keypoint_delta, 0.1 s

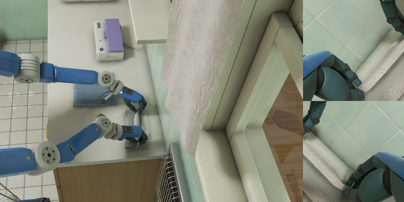R 73 1454 940, 30 95 6, 93 -31 19, 2, tips 16 40 123, 21 57 125, 4 57 125. L 69 1454 1104, 31 95 -5, -94 31 15, 5, tips 15 -36 124, 21 -57 125, 4 -56 125. Camera 2283, 7 78 62, 100 -9 0

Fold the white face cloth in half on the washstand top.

R500500500504499500496501498t499503499i500496499m500497498 L500500500504499499496501501t500500500i500500499m501501500
